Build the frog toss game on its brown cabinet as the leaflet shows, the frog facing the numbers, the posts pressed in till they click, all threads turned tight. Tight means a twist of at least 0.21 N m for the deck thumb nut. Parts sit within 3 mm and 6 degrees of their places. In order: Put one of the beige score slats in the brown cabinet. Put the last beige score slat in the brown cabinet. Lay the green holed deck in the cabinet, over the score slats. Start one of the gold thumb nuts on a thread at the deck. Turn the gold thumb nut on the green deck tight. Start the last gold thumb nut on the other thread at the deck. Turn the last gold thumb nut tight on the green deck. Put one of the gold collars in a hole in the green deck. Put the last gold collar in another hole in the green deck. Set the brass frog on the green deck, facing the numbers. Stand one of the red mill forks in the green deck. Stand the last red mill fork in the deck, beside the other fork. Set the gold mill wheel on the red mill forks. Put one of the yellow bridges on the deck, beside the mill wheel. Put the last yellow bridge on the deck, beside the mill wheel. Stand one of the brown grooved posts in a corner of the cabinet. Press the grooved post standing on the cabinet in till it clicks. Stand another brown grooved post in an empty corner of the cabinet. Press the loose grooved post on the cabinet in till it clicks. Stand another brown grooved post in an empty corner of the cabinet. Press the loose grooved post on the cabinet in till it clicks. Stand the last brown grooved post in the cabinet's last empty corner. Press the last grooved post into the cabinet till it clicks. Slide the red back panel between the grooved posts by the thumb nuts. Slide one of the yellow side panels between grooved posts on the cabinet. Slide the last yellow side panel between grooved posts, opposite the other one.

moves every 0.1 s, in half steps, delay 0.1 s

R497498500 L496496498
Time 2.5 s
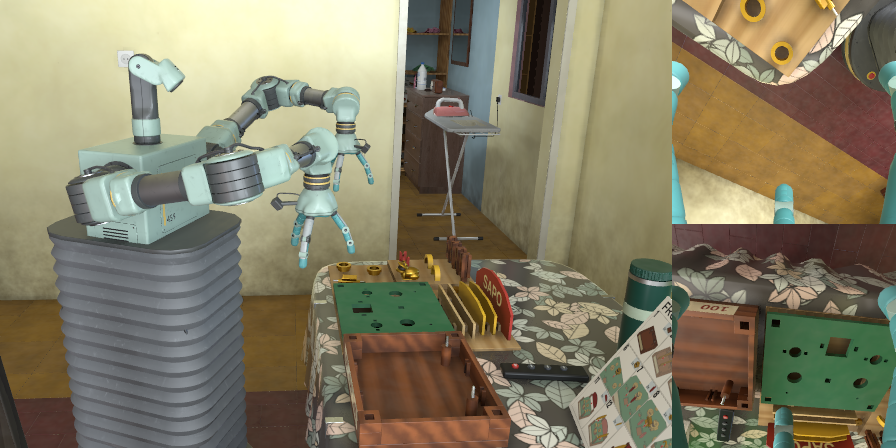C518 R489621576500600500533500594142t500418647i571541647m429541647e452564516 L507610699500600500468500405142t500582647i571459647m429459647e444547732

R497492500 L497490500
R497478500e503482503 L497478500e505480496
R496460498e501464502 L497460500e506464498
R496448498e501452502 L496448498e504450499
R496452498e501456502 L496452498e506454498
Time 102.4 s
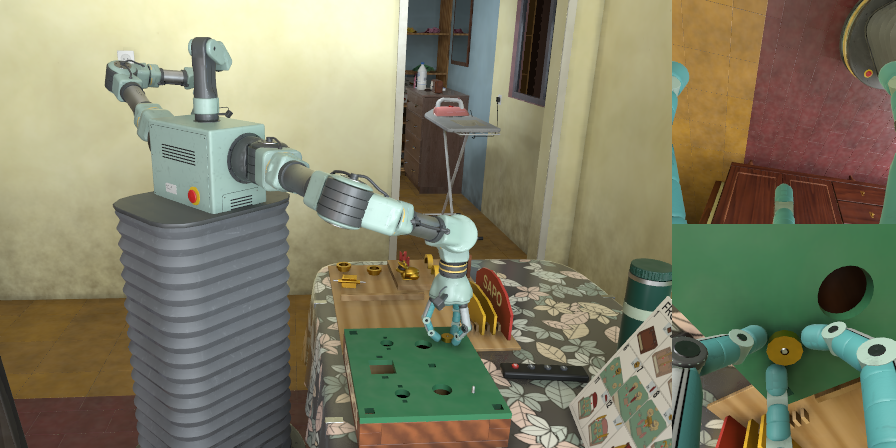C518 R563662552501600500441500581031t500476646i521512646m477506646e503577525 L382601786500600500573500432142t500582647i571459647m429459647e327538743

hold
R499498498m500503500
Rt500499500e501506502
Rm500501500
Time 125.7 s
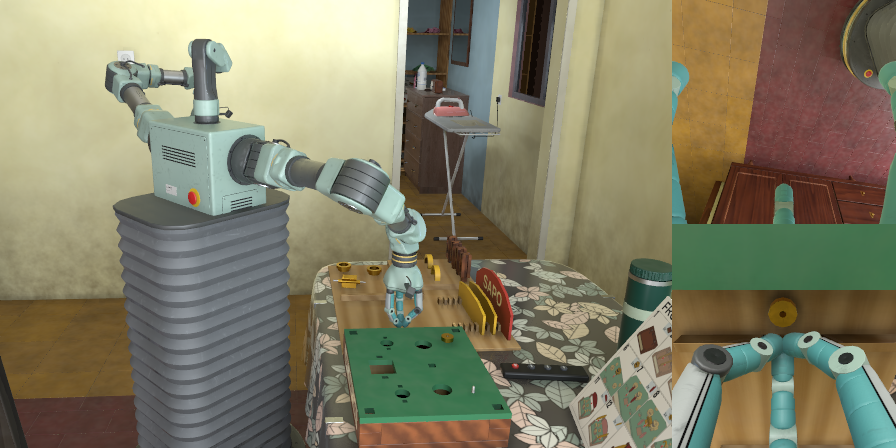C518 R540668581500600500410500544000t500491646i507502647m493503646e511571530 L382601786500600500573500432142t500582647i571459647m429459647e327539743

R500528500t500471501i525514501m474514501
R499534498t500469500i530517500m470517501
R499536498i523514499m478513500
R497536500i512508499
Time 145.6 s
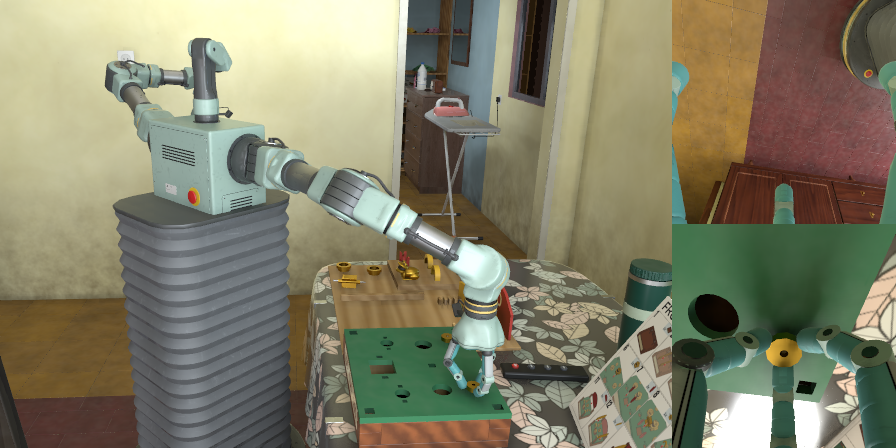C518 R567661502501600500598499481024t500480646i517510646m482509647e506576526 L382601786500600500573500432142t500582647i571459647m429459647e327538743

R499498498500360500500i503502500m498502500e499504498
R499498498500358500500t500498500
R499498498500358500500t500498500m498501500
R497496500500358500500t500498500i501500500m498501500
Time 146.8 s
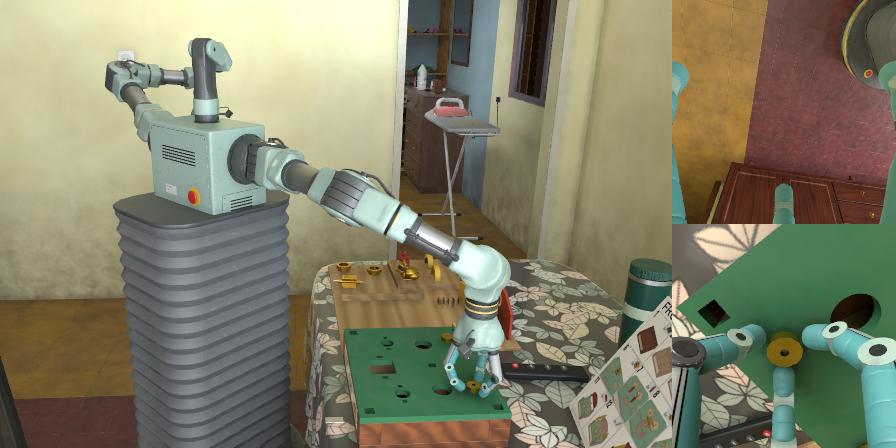C518 R567661502500600500440500580033t500476646i521512646m479512647e506576526 L382601786500600500573500432142t500582647i571459647m429459647e327538743

R497498500499356498500e496504495
R497496500499356498500
R498496501499358498500
R497496500498358501500
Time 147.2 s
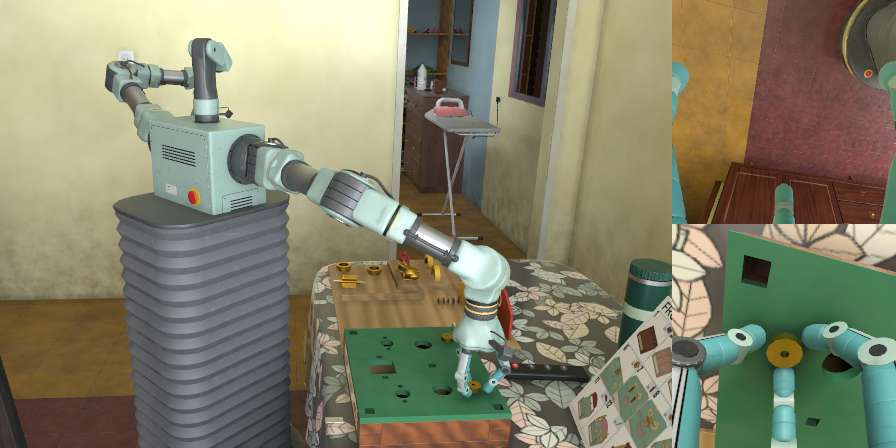C518 R567662502501600500401501511033t500476646i521512646m479512647e506577526 L382601786500600500573500432142t500582647i571459647m429459647e327538743

R497498500498358501500e499502498
R499498498500358500500
R499498498500358500500
R499498498500358500500
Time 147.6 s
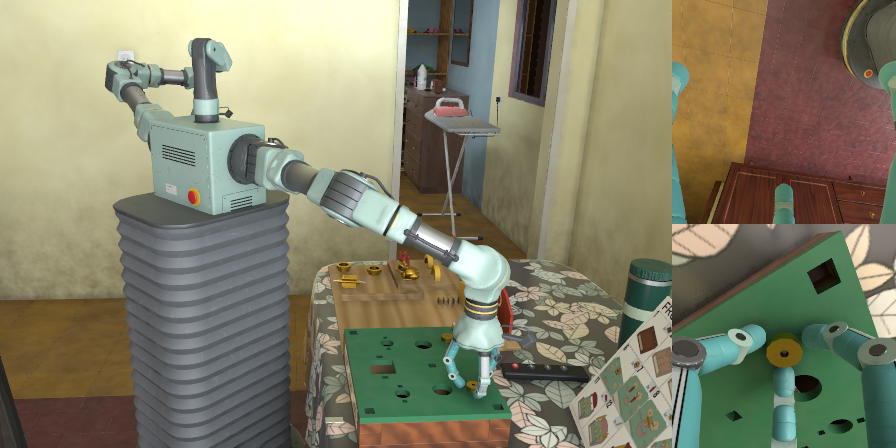C518 R567662502500600500423500436033t500476646i521512646m479512647e506577526 L382601786500600500573500432142t500582647i571459647m429459647e327538743

R497498500500356500500
R497496500500356500500e499502498
R497496500499358498500
R497496500499358498500
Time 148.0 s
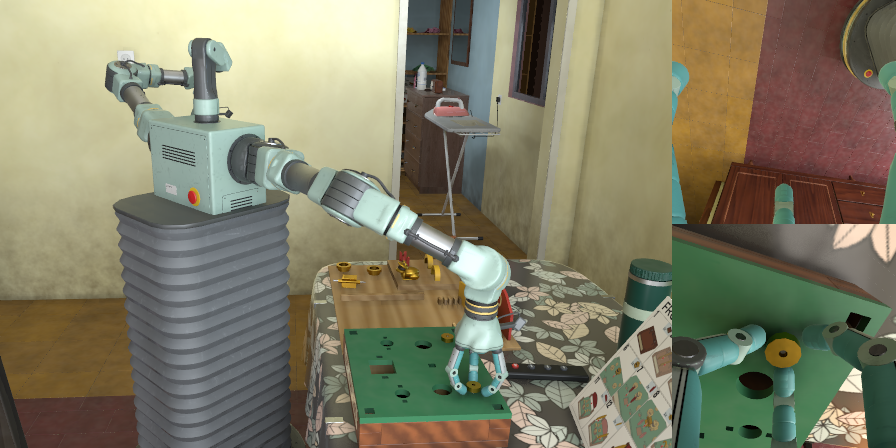C518 R567661502500600500504500400033t500476646i521512646m479512647e506577526 L382601786500600500573500432142t500582647i571459647m429459647e327538743

R497498500500366500500
R497498500498402501500
hold
hold
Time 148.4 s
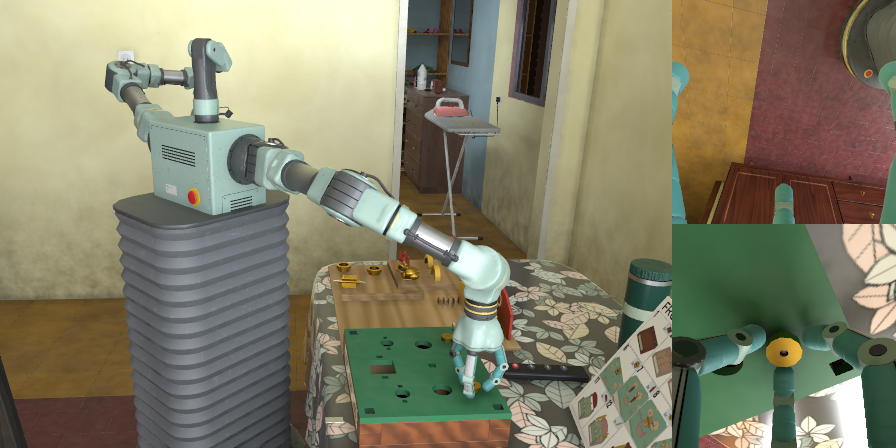C518 R567662502500600500559500419033t500476646i521512646m479512647e506576526 L382601786500600500573500432142t500582647i571459647m429459647e327538743

R500496500500496500500
hold
hold
hold
R497498500502512499500t500508500i493496500m504498500
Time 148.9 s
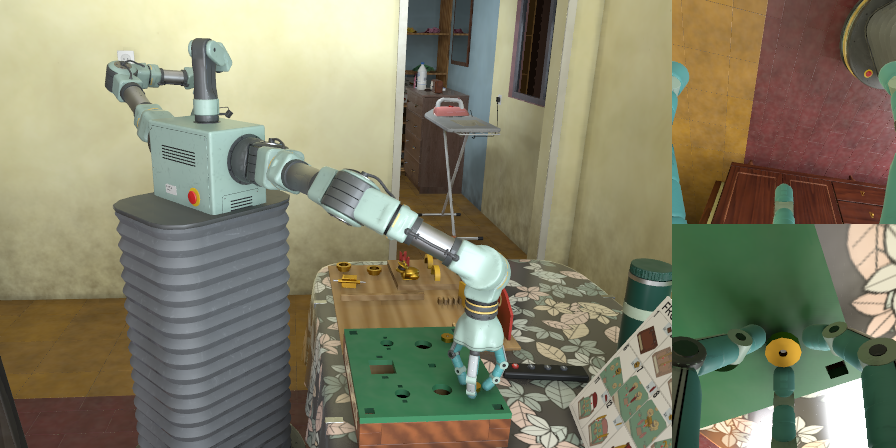C518 R567661502500600500562499422033t500476646i521512646m479512647e506576526 L382601786500600500573500432142t500582647i571459647m429459647e327538743

R497498500502528499500t500509500i492495500e495504497
R497498500500566500500t500504500i496498500m504498500
R496498498500602500500t500498500i501500500m504497500
R497498497500628500500t500502499i498499499m501499499e502502499
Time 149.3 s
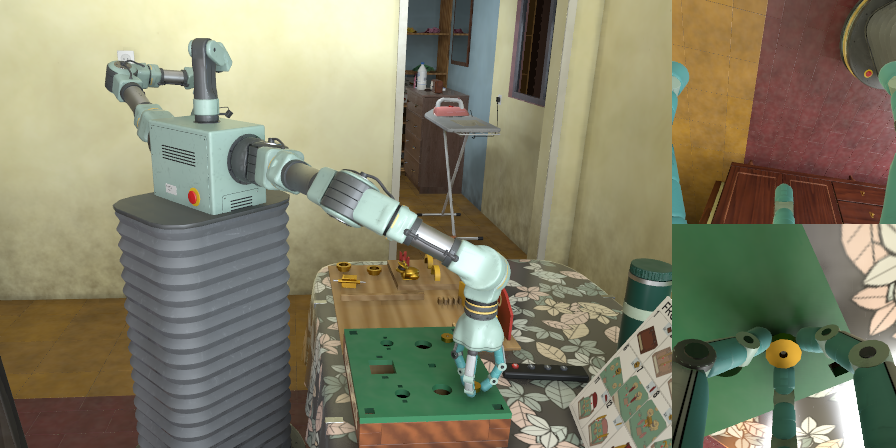C518 R567661502501600500551500414024t500481647i517509647m482511647e506577526 L382601786500600500573500432142t500582647i571459647m429459647e327538743

R497498497500640500500t500510496i486493494m510494495
R498498501502642499500t500519492i478488488m519488488
R499496498500642500500t500524488i473485482m525485483e500500500
R497496500500642500500
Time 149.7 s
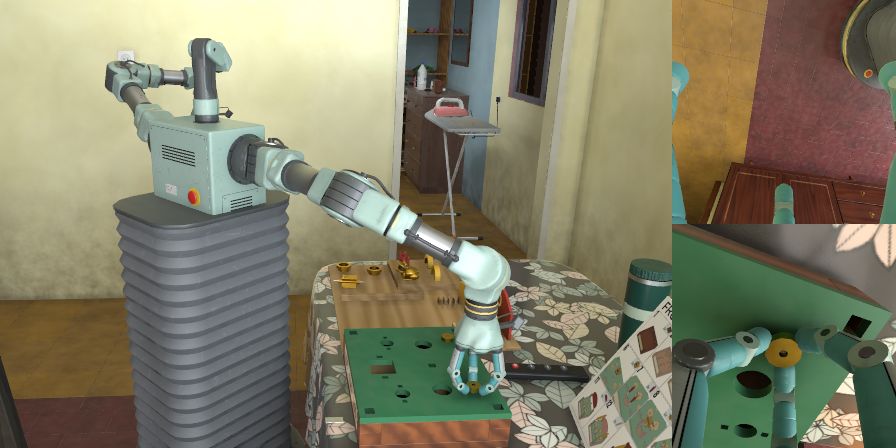C518 R567662502500600500478500402022t500481647i516509646m483510646e506577526 L382601786500600500573500432142t500582647i571459647m429459647e327538743

R499496498500642500500i474484482
R499496498500644500500m525487484e500500500
R499496498500644500500
R497496500500644500500
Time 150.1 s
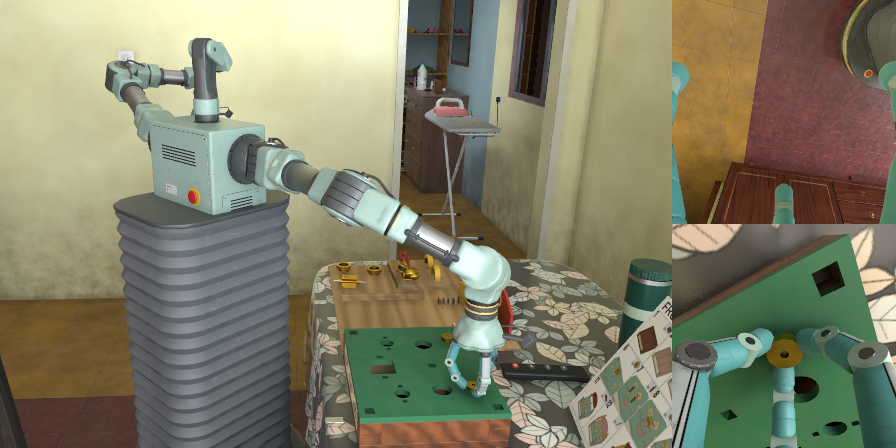C518 R567662502500600500414500448020t500482646i515510646m484509646e506577526 L382601786500600500573500432142t500582647i571459647m429459647e327538743

R496496498500642500500
R497496500500642500500e496500498
R497496500502642499500
R497496500502644499500
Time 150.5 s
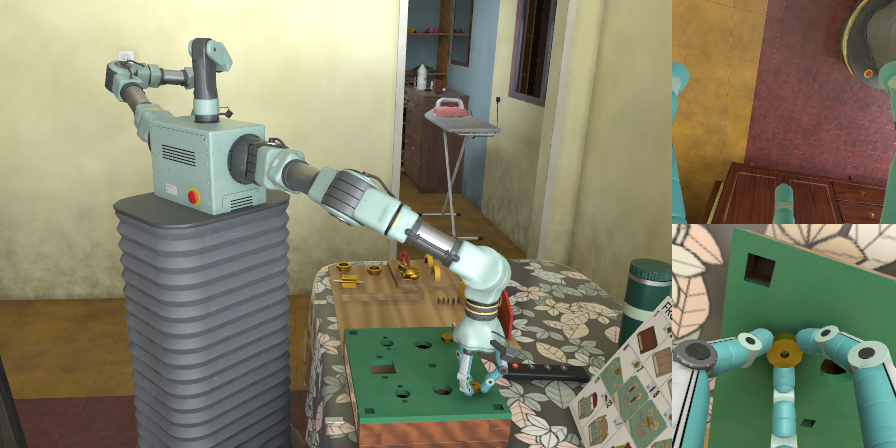C518 R567662502500600500404500527020t500482646i515510646m484509646e506576527 L382601786500600500573500432142t500582647i571459647m429459647e327538743

R497496500500642500500
R497496500500642500500t500521489i475483483m525488485e499500498
R497494500500642500500
R497494500502644499500
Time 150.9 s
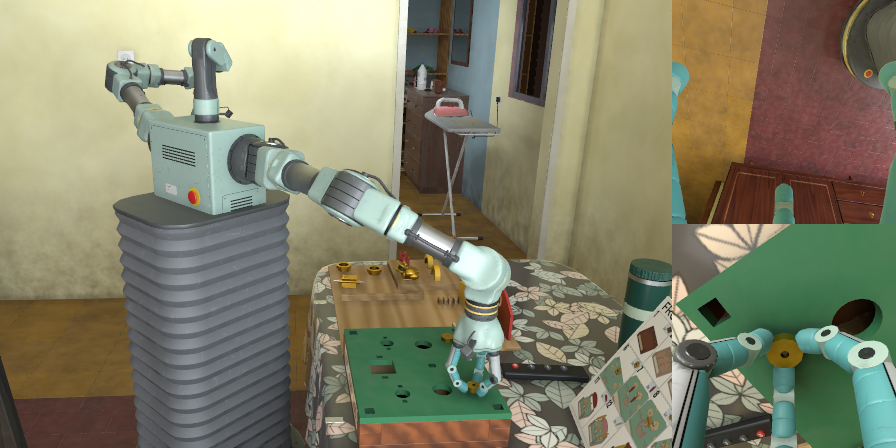C518 R567662502500600500462500593020t500482646i516509646m484510646e506577526 L382601786500600500573500432142t500582647i571459647m429459647e327538743

R497496500502644499500
R497496500500644500500e500500500
R497494500500642500500t500520489m523487486
R497494500500642500500
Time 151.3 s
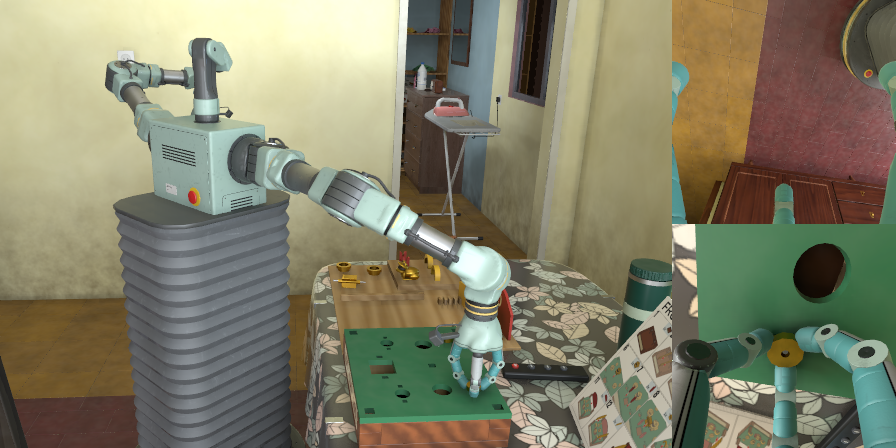C518 R567662502500600500532500595020t500483646i516509647m485510646e506576526 L382601786500600500573500432142t500582647i571459647m429459647e327538743

R497496500502642499500
R497496500502642499500e502500499
R498496501502642499500i474485482m521488486
R498494501500644500500
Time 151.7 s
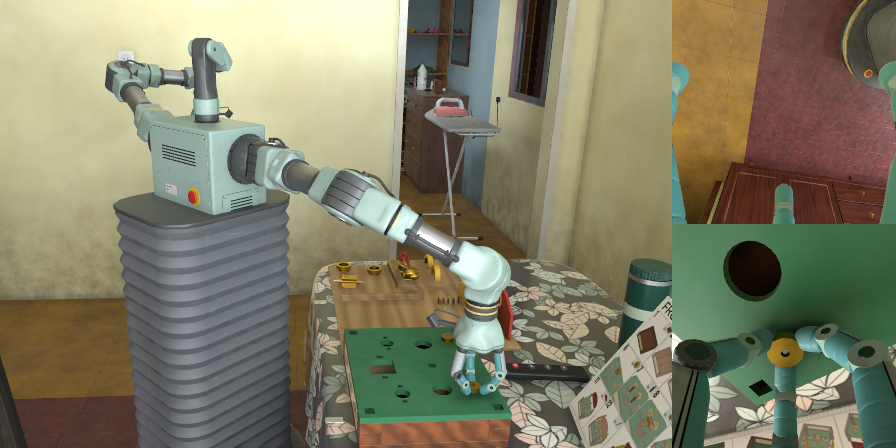C518 R567662502500600500591500542020t500482646i517509647m485510646e506576527 L382601786500600500573500432142t500582647i571459647m429459647e327538743

R498494501500636500500e502500499
R498494501500598500500
hold
hold
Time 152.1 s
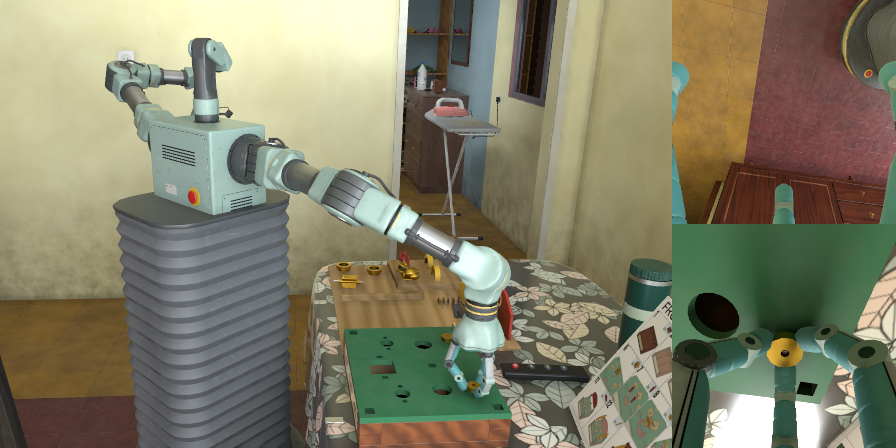C518 R567662502500600500595500468020t500482646i516509647m485510646e506576527 L382601786500600500573500432142t500582647i571459647m429459647e327538743

hold
R500494500500502500500
hold
hold
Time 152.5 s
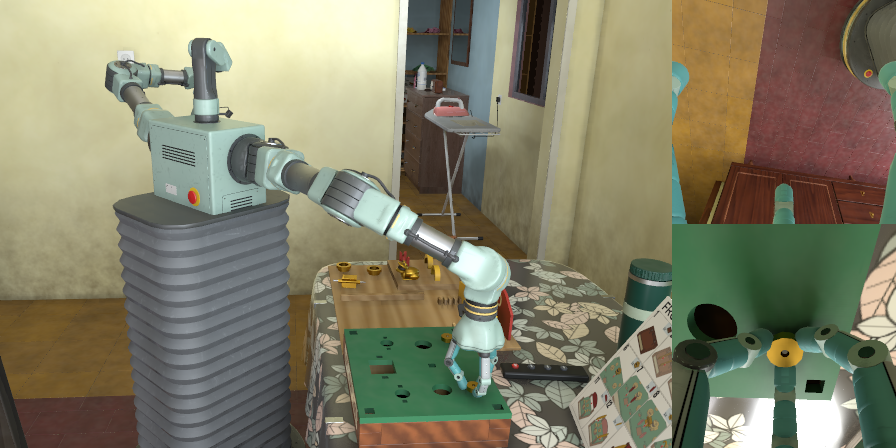C518 R567662502500600500592500461020t500482646i516509647m485510646e506576526 L382601786500600500573500432142t500582647i571459647m429459647e327538743

hold
R498496501499488498500t500511495i486492492m511494494
R498496501499470498500t500500501i499500500m501500500
R498496501499432498500t500499500i501501500m499501500
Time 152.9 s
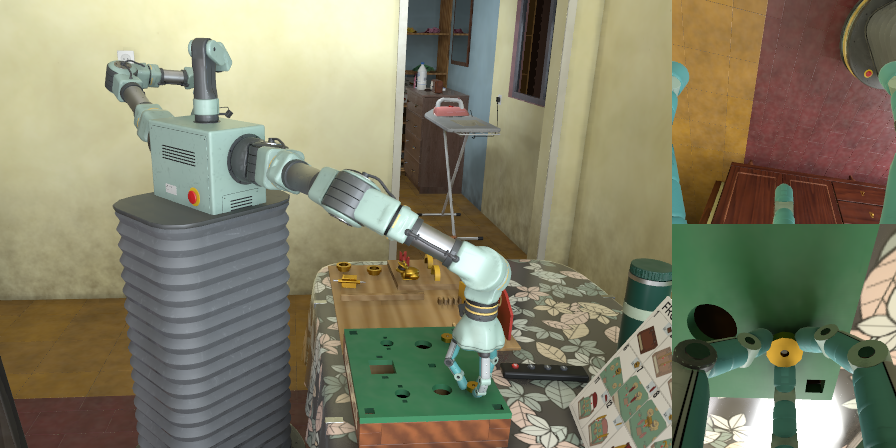C518 R567662502500600500592500461021t500482646i516509647m484510646e506576527 L382601786500600500573500432142t500582647i571459647m429459647e327538743

R499496498500398500500t500497500i503501500m499502500
R499496498500372500500t500497499i504501500m498502499
R499498498500362500500t500495499i505502499m497502499e499506498
R497498500500358500500i503502500m497501500
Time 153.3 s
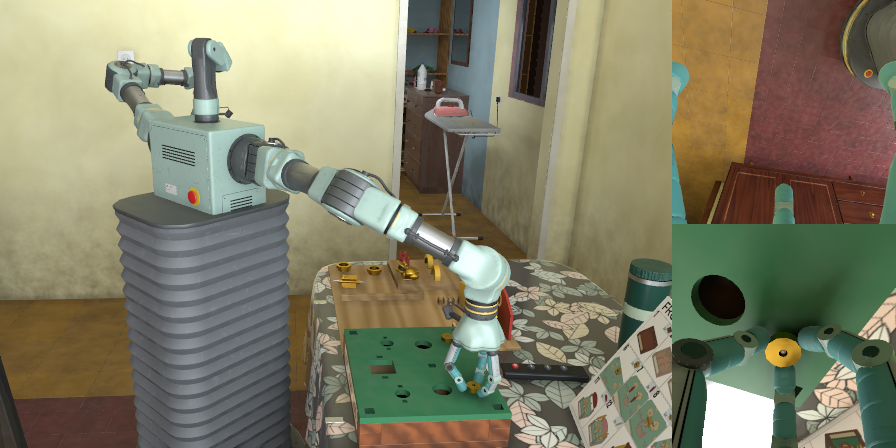C518 R567662502500600500600500508027t500478647i519511647m482511646e506576527 L382601786500600500573500432142t500582647i571459647m429459647e327538743

R497498500500358500500t500498500
R497496500500358500500m499500501
R497496500499358498500
R497496500499358498500e495500497
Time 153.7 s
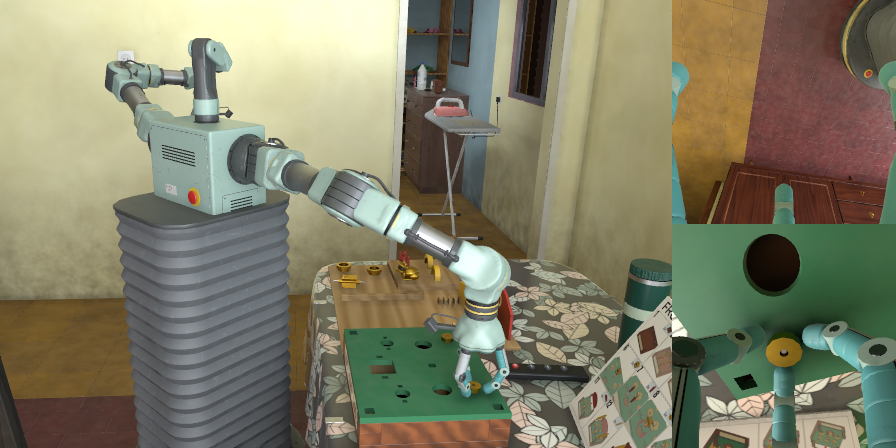C518 R567662502500600500563500577033t500475646i522513647m479512646e506576527 L382601786500600500573500432142t500582647i571459647m429459647e327538743

R497498500499358498500m499500500
R499498498498358501500
R497498500498358501500e499504498
R497498500498358501500
